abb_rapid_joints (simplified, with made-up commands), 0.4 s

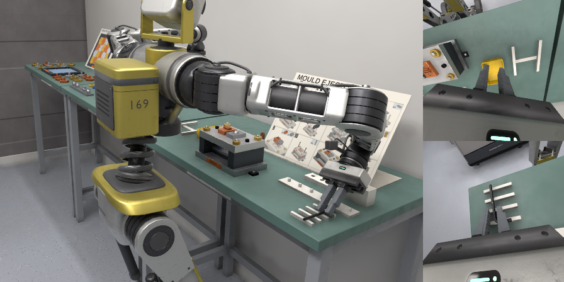R joints 89 54 -117 91 -72 105 -146, 308 -342 21, -71 -14 -69, -7 99 -12, 16. L joints 124 81 -108 133 -76 97 -150, 298 300 177, 0 -1 -100, 38 93 0, 21. Torso joints 419. Base. Camera -422 -959 488, 51 80 -32, 85 -52 4
T_ROB_R: MoveAbsJ [88.9,53.8,-116.6,90.8,-71.9,104.6,-146.2], v10, fine, tool0;
T_ROB_R: g_MoveTo 15.6;
T_ROB_L: MoveAbsJ [123.7,81.4,-108.2,133.1,-75.9,97.4,-150.3], v10, fine, tool0;
T_ROB_L: g_MoveTo 20.8;
Set_torso [418.6];
Set_base [0.0,0.0,0.0];

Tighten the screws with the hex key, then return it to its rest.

T_ROB_R: MoveAbsJ [89.4,54.1,-116.4,91.1,-71.7,105.1,-146.1], v10, fine, tool0;
T_ROB_R: g_MoveTo 15.7;
Set_base [-0.3,0.0,0.0];
